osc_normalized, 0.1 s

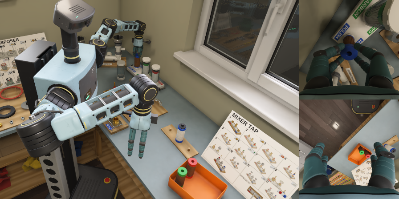R 401 -263 402, 0 0 -100, 0 100 0, 112, tips 19 -66 131, 19 66 131, -19 66 131, -19 -66 131. L 185 776 150, 0 0 -100, -4 -100 0, 19, tips 19 18 130, 19 -17 130, -19 -20 131, -19 21 131. Base. Camera 488 -850 1061, -9 77 -63, 98 17 8

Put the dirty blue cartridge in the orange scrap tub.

[-0.001, -0.006, -0.001, 0.000, 0.000, 0.000, -1.00, 0.000, 0.000, 0.000, 0.000, 0.000, 0.000, 0.000, 0.000, 0.000, 0.000, 0.000, 0.000, 0.001, 0.000, 0.107, 0.000, 0.000, 0.000, 0.97, 0.001, -0.008, -0.001, 0.000, 0.007, 0.000, 0.000, 0.013, 0.000, 0.000, -0.007, 0.000, 0.000, 0.000, 0.000]
